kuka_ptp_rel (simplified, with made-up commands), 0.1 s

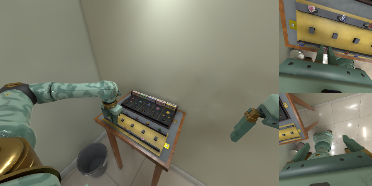R joints 126 39 -89 113 -106 121 -145, 418 -145 214, 0 0 -100, 0 -100 0, 110. L joints 91 79 -87 125 117 -103 78, 392 357 12, 0 0 -100, -1 -100 0, 14. Torso joints 264. Base. Head 32 34. Camera 172 48 436, 70 45 -55, 54 -84 0

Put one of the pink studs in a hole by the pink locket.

R: PTP_REL {A1 0.01, A2 0.06, A3 0.02, A4 0.06, A5 0.01, A6 0.00, A7 0.01}
L: PTP_REL {A1 0.82, A2 -0.03, A3 0.47, A4 0.14, A5 1.46, A6 -1.30, A7 0.70}
L: GRIP(3.8)
